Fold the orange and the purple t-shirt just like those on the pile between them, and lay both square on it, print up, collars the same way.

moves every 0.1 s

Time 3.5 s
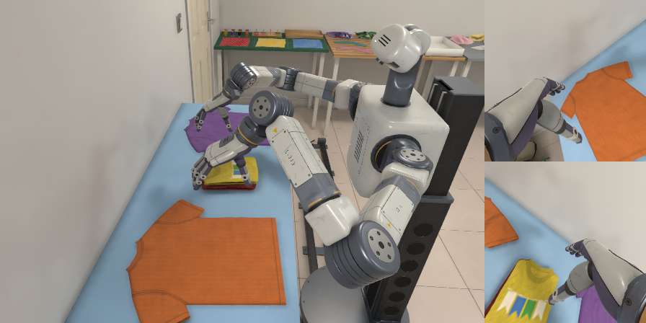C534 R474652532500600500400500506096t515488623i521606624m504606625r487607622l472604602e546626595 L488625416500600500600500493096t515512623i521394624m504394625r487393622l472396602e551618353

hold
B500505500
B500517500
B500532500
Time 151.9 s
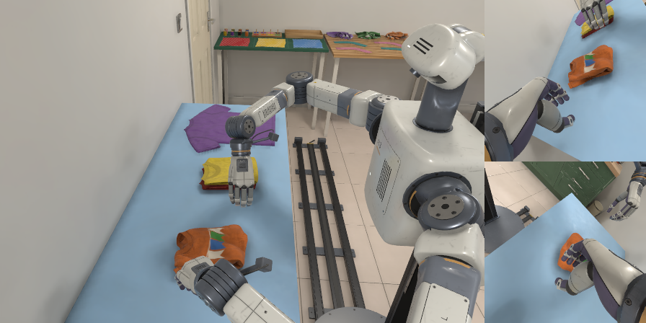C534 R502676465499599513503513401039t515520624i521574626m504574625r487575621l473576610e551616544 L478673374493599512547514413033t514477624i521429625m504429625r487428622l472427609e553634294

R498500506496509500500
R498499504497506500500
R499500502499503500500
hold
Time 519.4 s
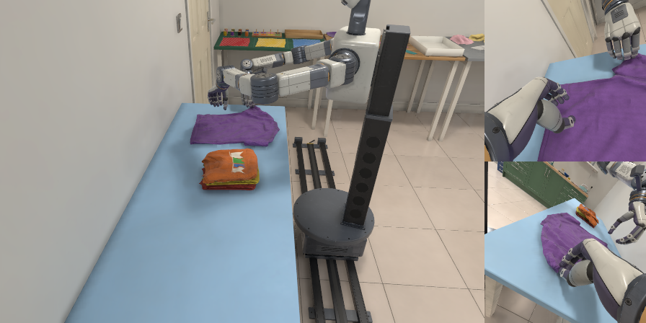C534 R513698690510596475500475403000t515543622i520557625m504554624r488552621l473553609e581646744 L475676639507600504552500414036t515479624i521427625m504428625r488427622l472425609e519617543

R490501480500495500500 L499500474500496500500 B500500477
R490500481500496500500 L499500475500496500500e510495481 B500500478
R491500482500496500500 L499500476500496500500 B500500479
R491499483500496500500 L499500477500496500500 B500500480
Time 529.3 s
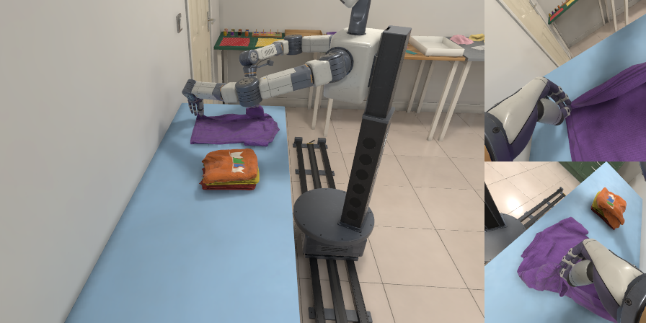C534 R516680648509597524506524403000t515543622i520557625m504553624r488552621l473553609e565624716 L447695653506599511507511401000t516456622i521443625m504445624r487447622l472445609e506634575

R501514479506499501500 L500503494
R501513484505499501500 L500503495502500500500
R501511489504499500500 L500502497
R501509492 L500502498
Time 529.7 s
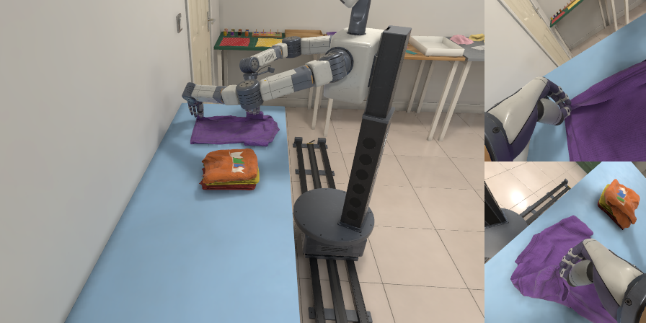C534 R517684641508595531507531405000t515543622i520557625m504553624r488552621l473553609e563625707 L447696651506599514507513401000t516456622i521443625m504445624r487447622l472445609e506635573

R501505496501500501500
hold
R500500501500500500500 L501500500
hold
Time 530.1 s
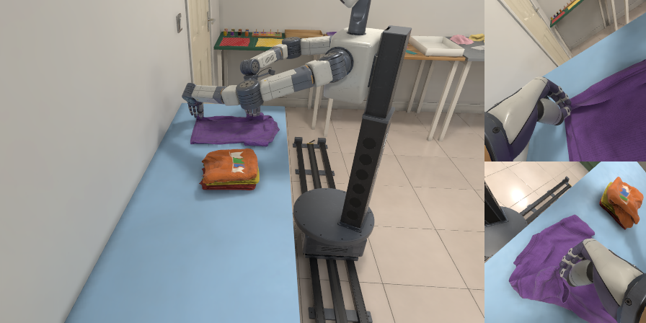C534 R517686640508594533507532406000t515543622i520557625m504553624r488552621l473553609e563626706 L447696651506599514507514401000t516456622i521443625m504445624r487447622l472445609e507635573

hold
hold
R500503497501500500500 L500501499
R499506493 L500501497501500500500
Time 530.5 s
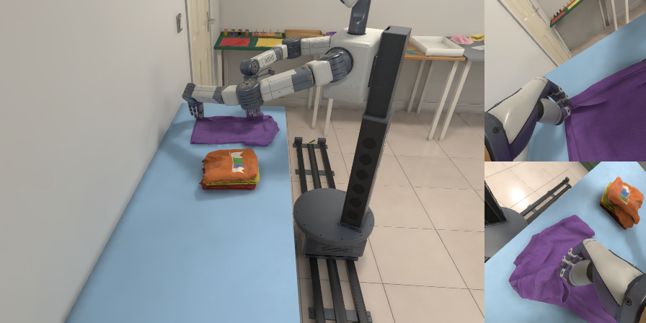C534 R517686640508594533507533406000t515543622i520557625m504553624r488552621l473553609e562626706 L447696650506599514507513401000t516456622i521443625m504445624r487447622l472445609e507635573

R499511489502500500500 L500502495
R499513488503500500500e499512484 L500503493501500500500
R499515488 L501504493502500500500
R499515489502500501500 L501504494
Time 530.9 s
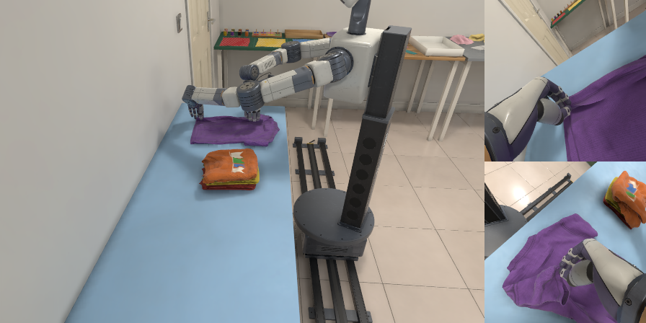C534 R516691636508593536507535407000t515543622i520557625m504553624r488552621l473553609e562630700 L447697648506599515507515401000t516456622i521443625m504445624r487447622l472445609e507636571

R499514490 L500504495
R500512491 L500503495501500500500
R499510495501500500500 L500503496
R499507496e501508493 L501503497
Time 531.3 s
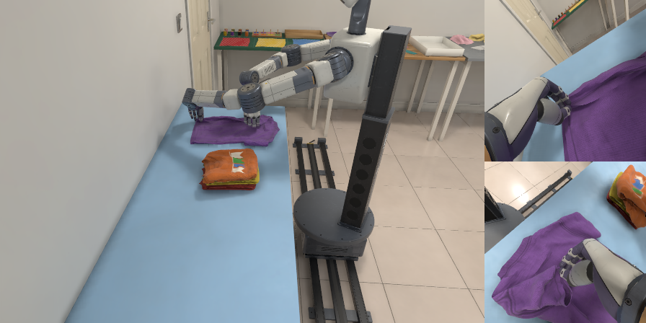C534 R516696632508592537507537407000t515543622i520557625m504553624r488552621l473553609e562632695 L447699646506598517507517402000t516456622i521443625m504445624r487447622l472445609e508637569

hold
hold
hold
hold
hold
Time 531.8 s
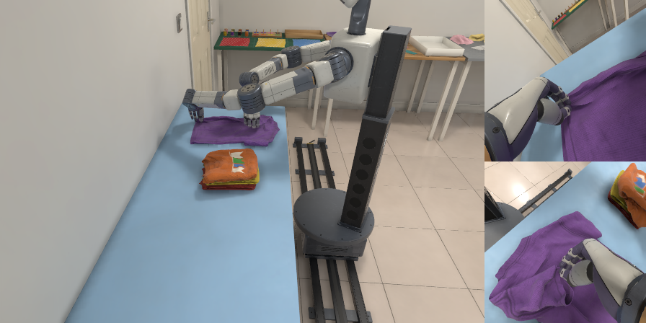C534 R516697631508592538507537408000t515543622i520557625m504553624r488552621l473553609e562634694 L447699646506598517507517402000t516456622i521443625m504445624r487447622l472445609e508638569

R501501499 L498499499
R502502499 L496498497
R502503499 L496498497
R501503499 L496500498
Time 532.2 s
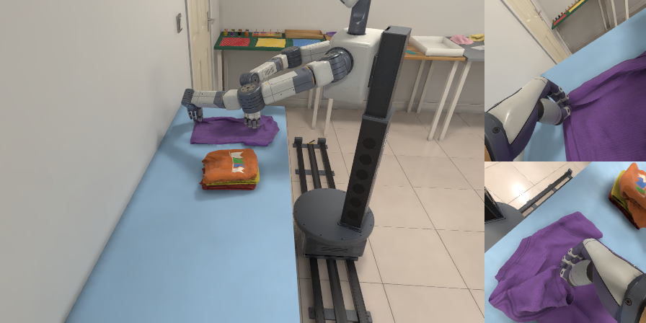C534 R516698631507592538507538408000t515543622i520557625m504553624r488552621l473553609e562634694 L446699645506598517507517402000t516456622i521443625m504445624r487447622l472445609e508638569

R501502499 L497502499
R501502499 L498502500
hold
hold
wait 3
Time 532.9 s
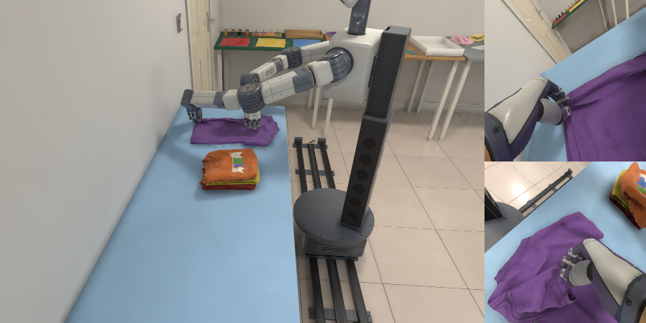C534 R517699631507592538507538408000t515543622i520557625m504553624r488552621l473553609e562635694 L445699645506598517507517402000t516456622i521443625m504445624r487447622l472445609e508638571

R500501498497500500500t501506498i500493498m500501500l500501500 L500501498t500496499i499505499m500501500r500499500l500499500
R500503497494500499500t500498500i500498499m500505501r500505501l499506500 L500501497t500504501i499500500m500497501r500495500l500495500
R500503497492500499500t500490502i501504500m500508502r500508500l500508500 L500501497t499511502i500496500m500493501r500492500l501493500
R500502497491500499500t500488502i500506500m500508501r500510500l500508500 L500501497498500500500t499513502i500494500m500492501r500492500l500492500
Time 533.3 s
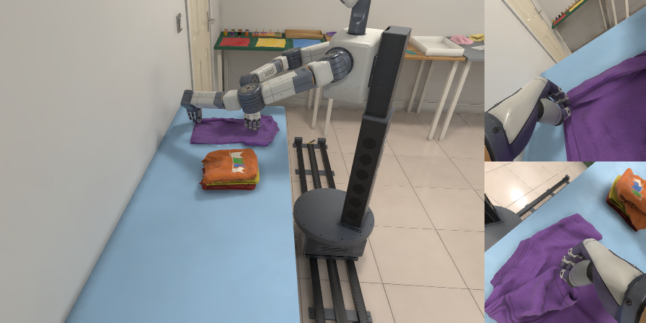C534 R517700629508595532507531405003t515540623i521557625m504558625r488556622l472558609e563637696 L445700644506598517507517402003t516460623i521442625m504442625r487443622l472441609e508638570

R501502496490500499500t500487502i500509501m500507501r500508500l500507500 L501501496t499512502i500492501m500493501r500492500l500492500
R500501495490500499500t500493500m500505500r500507500l500507500 L501501495498500500500t500508501m500495501r500493500l500493500
R500500494490500500500t500495500i500504500m500505500r500506500l500507500 L501501493497500500500t500505500i500496500m500496500r500495500l500494500
R501500492491500500500t500496500i500503500m500504500r500505500l500506500 L500501492497500500500t500504500i500496500m500496500r500495500l500495500
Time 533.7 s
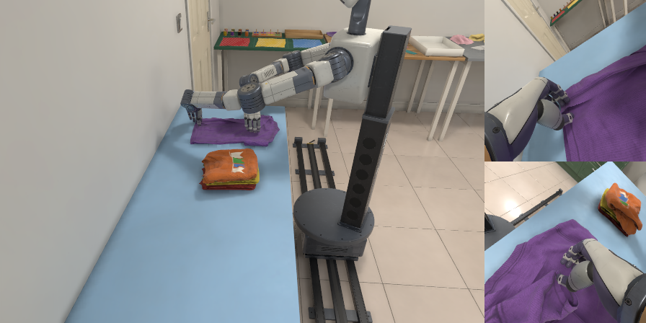C534 R517700627509598520508519402022t515529624i521566626m504565625r488565621l472566609e565641698 L446700642506599515507514401022t515472625i521434626m504434626r487434622l472432609e508637569

R501499492491500499500i500503500m500503500 L500500491498500500500t500503500r500497500
R501498492492500499500t500497500i500503500m500503500r500503500l500503500 L501500490498500500500t500503500i500497500m500498500r500497500l500498500
R500497492494500500500 L501498490497500500500e499493494
R500496491495500500500t500498500l500502500 L501496491497500499500t500502500m500499500l500499500e499492495
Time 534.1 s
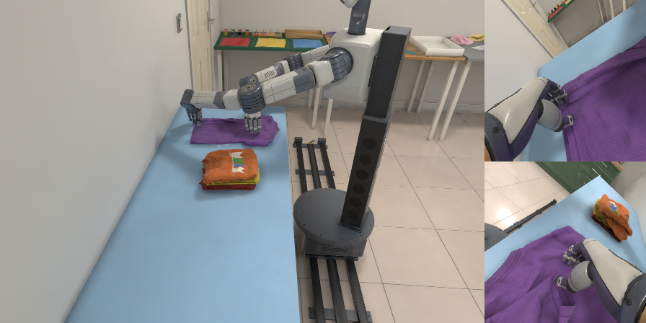C534 R517700623510599507508506400030t515525624i521569625m504570625r488570621l472572609e566644699 L446700637506599510507510401030t515476624i521430625m504431626r487430622l472428609e508636566

R501493491495500499500i500501500 L500493492498500499500m500499500e500492495
R501489493495500499500m500501500r500501500 L500489493498500500500i500499500m500499500r500499500l500499500
R500483496t500499500 L500483494498500500500
R500479497e495484505 L501479493497500500500
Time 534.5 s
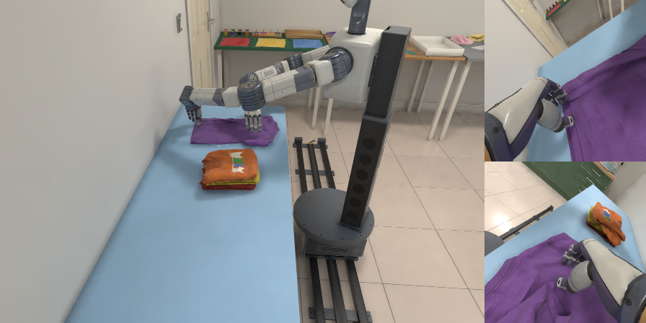C534 R517696620511599501508500400032t515524624i521570625m504571625r488571621l472573609e566644699 L446697635506600508507507401032t515477624i521429625m504430626r487429622l472427609e508632564

R498476498e492477504 L501481491
R496479500501501500500e494479503 L501486490500499500500t500501500m500499500l500499500
R494481502501502500500 L502487485
R492483502502502500500 L504485480500498500500i500499500r500499500l500499500
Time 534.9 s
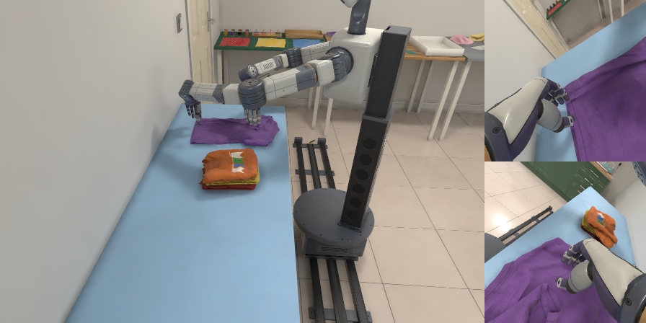C534 R516687620510599501507501400033t515523624i521570625m504571625r488571621l472573609e564636700 L446690631506600506508505400033t515477624i521429625m504429626r487428622l472427609e509629558

R491486503 L506485476
R490489503501501500500i500501500l500501500 L508486474500498500500t501501500m500499500l500499500
R490492504501501500500 L511488472500498499500
R491494504 L515489469500498499500t500502500i500499500m500499500r500499500l500499500
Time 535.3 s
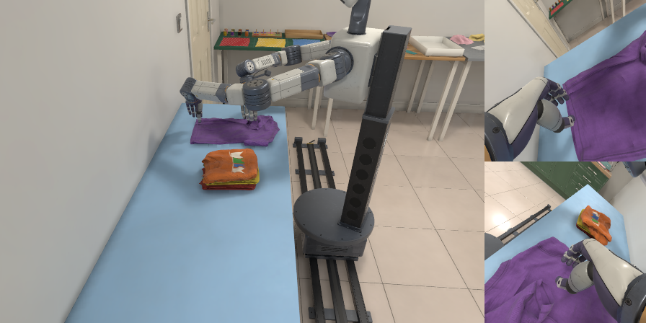C534 R512682621511599503505503400033t515523624i521571625m504571625r488571621l472574609e562633698 L450683619506600506511505401035t515478624i521428625m504428626r487428622l472426609e513625548

R493495502 L522490465501498499500t500501500
R494497502 L528490462501498499500t500501500i500499500m500499500l500499500
L534491461501498499500t500501500
L537493464501497499500i500499500m500499500r500499500l500499500
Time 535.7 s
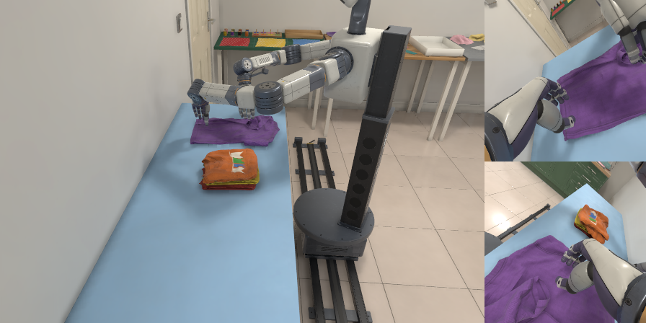C534 R510680622510599503504503400033t515523624i521571625m504571625r488571621l472574609e562632697 L460679604506600507514506401037t515479624i521427625m504427626r487427622l472425609e524621531

L538495470501497499500
L537497474501498499500t500501500l500499500
L539499477501498499500
L539500479501498500500
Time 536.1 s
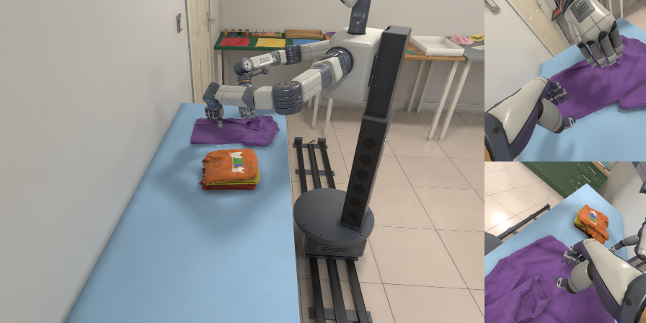C534 R510680622510599503504503400033t515523624i521571625m504571625r488571621l472574609e562632697 L476678593507599509518507402038t515480624i521426625m504427626r487426622l472424609e538615517

L537500484501498500500
L532500488501498499500m500499500r500499500e527489484
L524500492
L516500495501499500500
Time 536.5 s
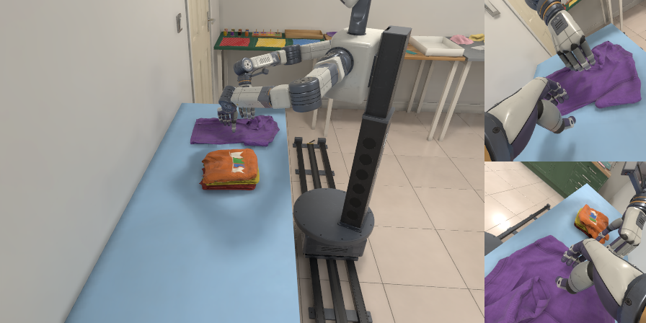C534 R510680622510599503504503400033t515523624i521571625m504571625r488571621l472574609e562632697 L490677587507599510521509403039t515480624i521426625m504426626r487425622l472424609e550609511

L509500497
hold
hold
hold
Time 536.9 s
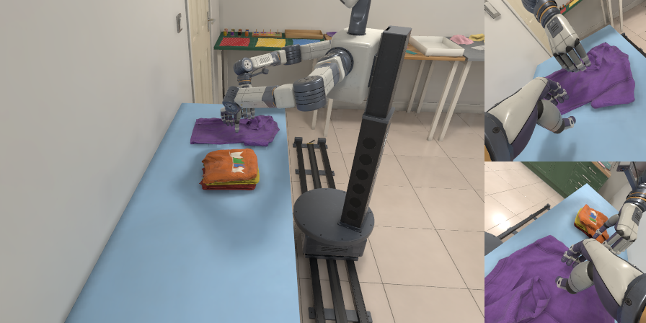C534 R510680622510599503504503400033t515523624i521571625m504571625r488571621l472574609e562632697 L492677586506599511521509403039t515480624i521426625m504426626r487425622l472424609e552608510

hold
L500500501
R500500501501501500500 L500500502 B500500502
R500500503 L499500503 B500500503
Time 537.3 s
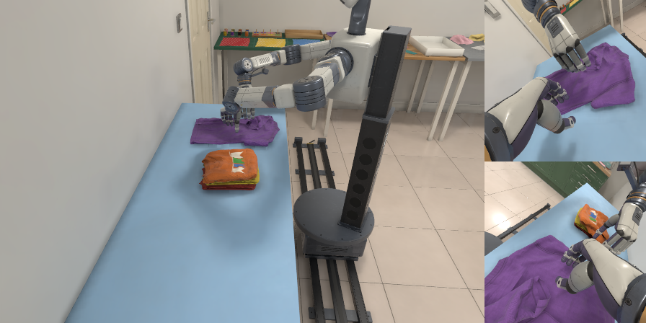C534 R510680622510599504504504400033t515523624i521571625m504571625r488571621l472574609e562632697 L492677587506599511521509403039t515480624i521426625m504426626r487425622l472424609e552608510

R500500504500501500500 L498500504500501500500 B500500504
R500500505 L498500505 B500500504
R499500505500501500500 L498500506500502500500 B500500506
R500500506500502500500 L498500507 B500500507
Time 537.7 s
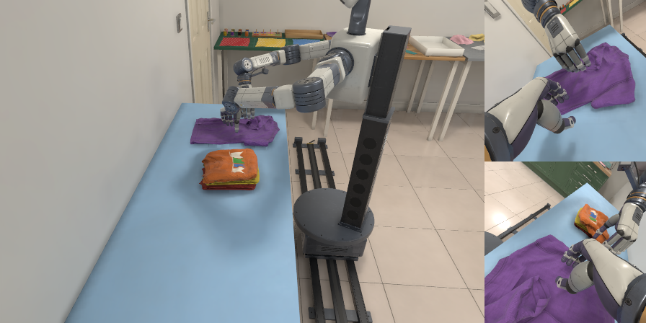C534 R510680622510599504504504400033t515523624i521571625m504571625r488571621l472574609e561632698 L492677587506599511521509403039t515480624i521426625m504426626r487425622l472424609e552609509

R500500507500502500500 L498500508500502500500 B500500508
R500500508500502500500 L498500509 B500500509
R499500509500502500500 L497500511500502500500 B500500510
R499500510500502500500 L496500511500502500500 B500500511
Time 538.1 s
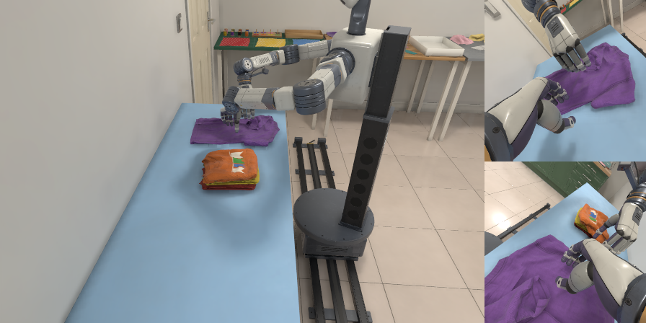C534 R510680622510599504504504400033t515523624i521571625m504571625r488571621l472574609e560632699 L492677587506599511521509403039t515480624i521426625m504426626r487425622l472424609e552610509

R500500511500503500500 L496500512500503500500 B500500511
R500500512500503500500e502498513 L496500514500503500500 B500500512
R500500512500503500500e502497513 L496500515500503500500 B500500514
R499500513500503500500 L496500515500503500500 B500500515
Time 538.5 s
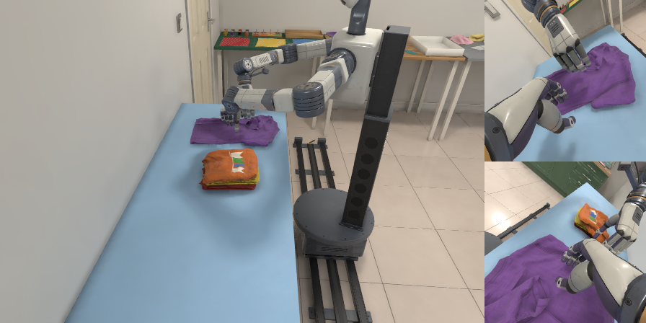C534 R510680622510599504504504400033t515523624i521571625m504571625r488571621l472574609e558632702 L492677587507599510521509403039t515480624i521426625m504426626r487425622l472424609e552613508

R500500514500503500500 L496500515500503500500 B500500515
R499500515500503500500 L495500517500503500500 B500500516
R499500516500504500500 L495500519500504500500 B500500517
R499500516500504500500 L494500519500504500500 B500500518
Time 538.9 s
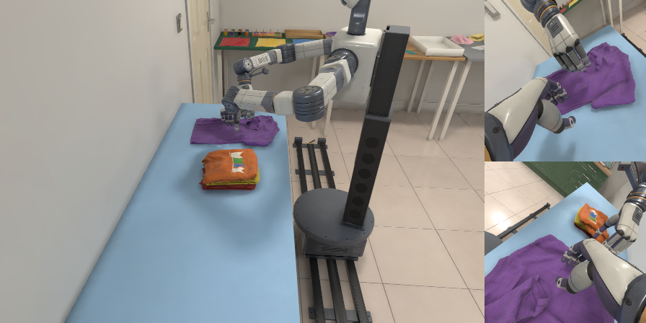C534 R509680623510599504504504400033t515523624i521571625m504571625r488571621l472574609e555632704 L492677587507599510521509403039t515480624i521426625m504426626r487425622l472424609e552615507

R500500517500504500500 L494500519500504500500 B500500519
R500500517500504500500 L494500520500504500500 B500500520
R500500518500504500500 L495500521500505500500 B500500520
R500500519500504500500 L494500522500505500500 B500500520
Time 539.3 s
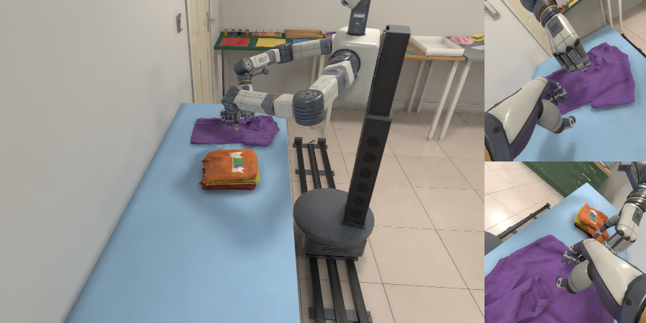C534 R510680622510599504504504400033t515523624i521571625m504571625r488571621l472574609e553633707 L492677587507599510521509403039t515480624i521426625m504426626r487425622l472424609e552619507

R499500520500505500500 L494500523500504500500 B500500521
R499500520500505500500e506498520 L494500523500504500500e481503513 B500500522
R499500520500505500500e506497520 L494500523500505500500 B500500522
R500500521500505499500 L493500523500505500500 B500500522
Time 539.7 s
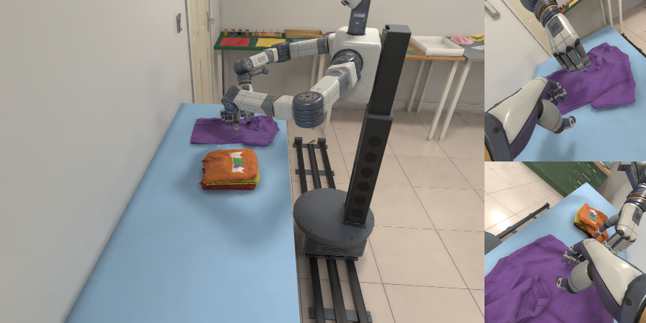C534 R510680623510599504504504400033t515523624i521571625m504571625r488571621l472574609e550632710 L492677587507599510521509403039t515480624i521426625m504426626r487425622l472424609e552621507

R500500522500505499500 L494501525500505500500 B500500523
R500500521500505500500 L493500525500505500500 B500500524
R500500521500505500500 L493500525500505500500 B500500524
R500500522500505500500 L493500525500505500500 B500500524
